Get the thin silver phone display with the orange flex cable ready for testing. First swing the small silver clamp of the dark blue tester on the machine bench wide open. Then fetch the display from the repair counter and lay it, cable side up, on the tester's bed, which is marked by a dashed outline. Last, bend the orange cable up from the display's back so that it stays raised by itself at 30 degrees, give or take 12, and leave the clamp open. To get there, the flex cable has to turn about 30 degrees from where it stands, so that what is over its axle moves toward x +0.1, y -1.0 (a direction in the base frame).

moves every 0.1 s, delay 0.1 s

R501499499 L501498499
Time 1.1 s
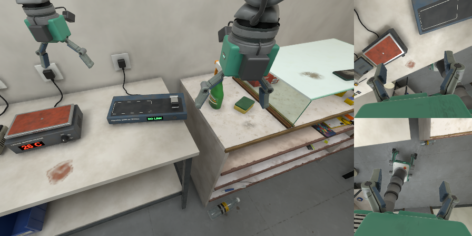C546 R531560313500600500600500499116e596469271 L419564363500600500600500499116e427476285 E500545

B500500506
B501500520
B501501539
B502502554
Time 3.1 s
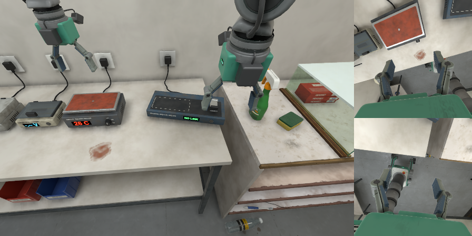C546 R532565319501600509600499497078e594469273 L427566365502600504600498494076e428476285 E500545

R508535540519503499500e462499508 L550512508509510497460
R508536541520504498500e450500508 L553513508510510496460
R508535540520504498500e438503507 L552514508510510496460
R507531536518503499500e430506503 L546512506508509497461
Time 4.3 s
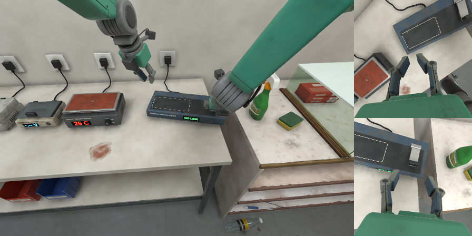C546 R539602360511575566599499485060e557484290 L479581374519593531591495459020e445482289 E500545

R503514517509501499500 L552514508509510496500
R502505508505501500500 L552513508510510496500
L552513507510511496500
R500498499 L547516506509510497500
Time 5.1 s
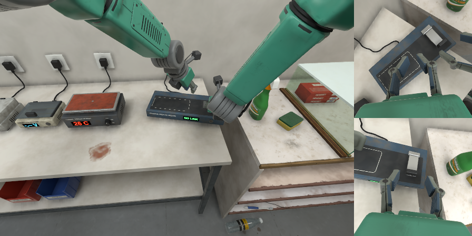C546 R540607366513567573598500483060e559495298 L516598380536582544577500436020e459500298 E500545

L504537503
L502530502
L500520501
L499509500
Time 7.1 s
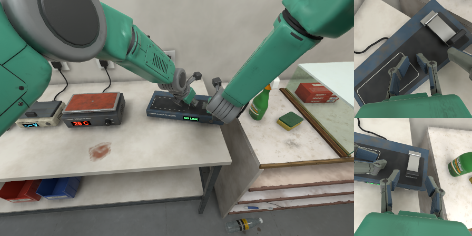C546 R541611369513567573598500483060e558498300 L518617382537582544577500436020e462517303 E500545

R500506507
R501504506 L499503499
hold
R500500501
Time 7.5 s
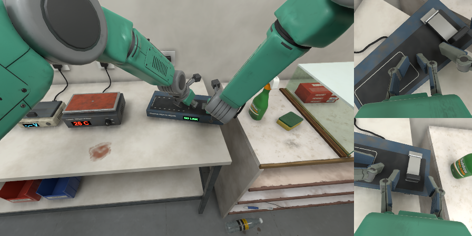C546 R541615372513567573598500483060e558502302 L518618382537581545577500436020e462518304 E500545

hold
R499499500500499499470
hold
R499499499501500500500
hold
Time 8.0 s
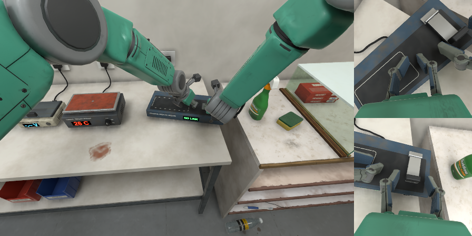C546 R541615373513567573599499484055e558503302 L518618382537581544577500436020e462518304 E500545

R500499499
hold
R500499499499500500496
hold
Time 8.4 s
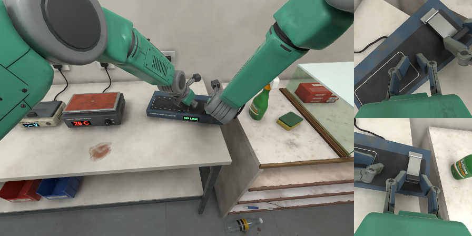C546 R541615373513566574599500483033e558503303 L518618382537581544577500436020e462518304 E500545

hold
R500499499500500500500 L499506499
L499508499
R500496501498500500500
R500492502496500501500
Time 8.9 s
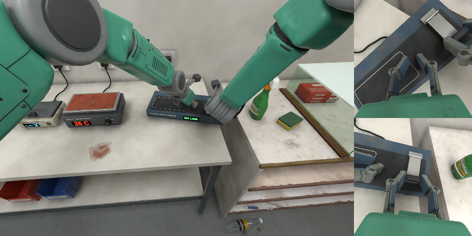C545 R541615373513567573599500483033e558503303 L518618383538581545577500436020e462518305 E500545

R501489503495500501500
R501487504496500501500
R502486506496501500500
R502484508495501500500e491491493
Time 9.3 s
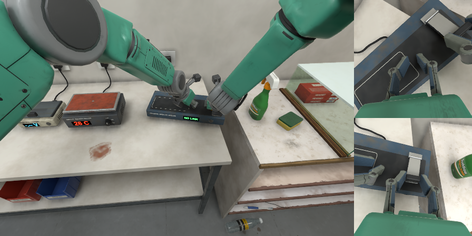C546 R541612374511574567599500483033e557499300 L518618383538581545577500436020e462519305 E500545

R502482512493500501500e493491493
R503481515492500501500e499493496
R503482518492500502500e510499502
R502484520492500502500e531506509
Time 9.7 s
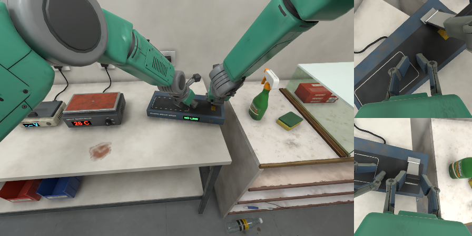C545 R542606378511580559599499483033e555496298 L518618383538581545577500436019e462519305 E500545

R502488521491500502507e545515515
R503491521490500503505e544522517
R503495522491500503500e535528516 L499508498499500501500
R503497522491500502500 L499508498
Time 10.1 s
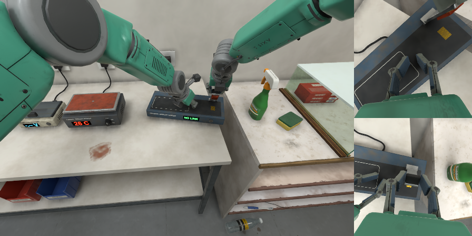C545 R543601386509588546599499483033e569499302 L518618383537581545577500436019e462519305 E500545

R503500522491500502507
R503503521491500502505
R502505519492500502500
R502505515494500502500
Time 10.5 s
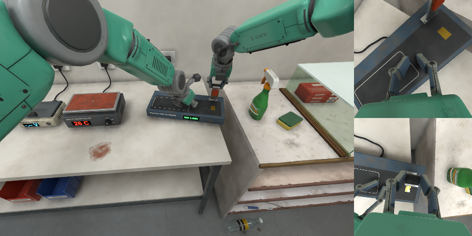C545 R545601395506594534599499483033e577512308 L518618383537581545577500436019e462519305 E500545

R501504508497501501500
hold
hold
hold
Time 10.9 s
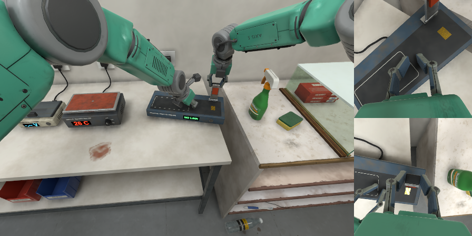C545 R545602397505595530599500483033e577519310 L518618383537581545577500436019e462519305 E500545

hold
R500502500500500500527
hold
hold
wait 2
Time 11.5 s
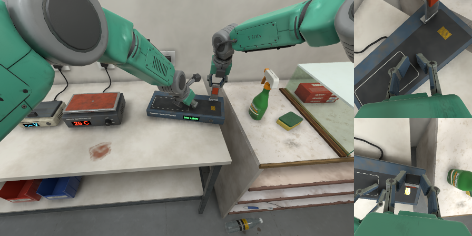C545 R545602398505595529599500483038e577519310 L518618383537581545577500436019e462518305 E500545

R499500500
hold
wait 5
R500496499 L499504498499500501512
R499491497 L499498496
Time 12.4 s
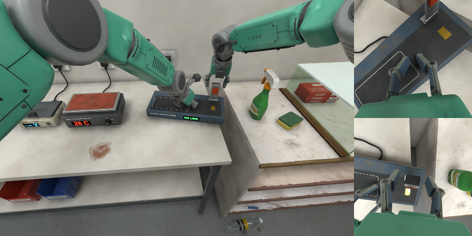C546 R545602398505595530599500483060e577519310 L518618383537581545577500436019e462518304 E500545

R499482494 L499486494
R497470489 L500469490
R498463482500501500522 L499453488
R501463474498502501500e509469488 L497448486
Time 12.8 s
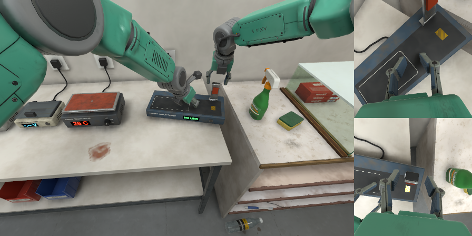C546 R545596395505595529599500483060e578513307 L518613380536582544577500436032e462512301 E500545

R506470466496504501500 L492450485499500500540
R509478458495505501500 L486456482498500501540
R512485452493507502500 L477464479496501503537
R514487449493507502500 L468472476493502506500
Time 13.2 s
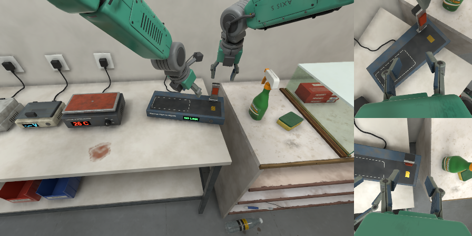C546 R548584380505597525597501477060e587495298 L514592373535583543577500436072e457491292 E500545

R514488449493507502500e522477480 L460479474491502508500
R514489449492507502500e521479479 L454486472490502509500
R514489449492508502500e522482479 L450489471490502509500
R514489449492508502500e523484478 L449490471490502509500
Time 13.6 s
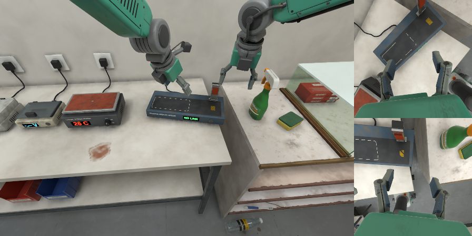C546 R554579359504599515595501467082e597485288 L498584363527591532575501434082e448480286 E500545

R513489452493507502500e521486479 L449490470489503509500
R511490457493506502500e519489481 L448490470489503509500
R509492466494504501500 L448490470490502509500
R506495477496503501500 L449491470490502509500
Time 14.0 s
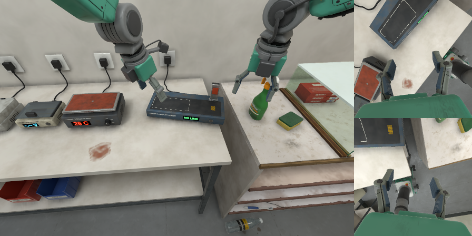C546 R558576343502600507591501459082e603480281 L480580352518596520573501431082e441474282 E500545

R503497486498502500500 L451491472490502509500
L455491475491502509500
L463493479492501507500
L474495485494501505500
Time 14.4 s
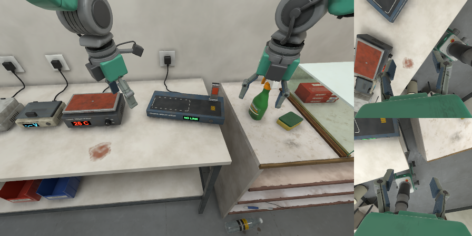C546 R560574336501600503590500457082e607478277 L461576341506600507571500429082e434468276 E500545

L485497492
L493498496
hold
L499499499
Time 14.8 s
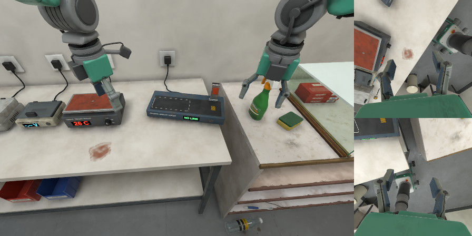C546 R560575336502600503590500457082e607478277 L454575337502600502570500429082e432466274 E500545

hold
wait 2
L499500499
hold
hold
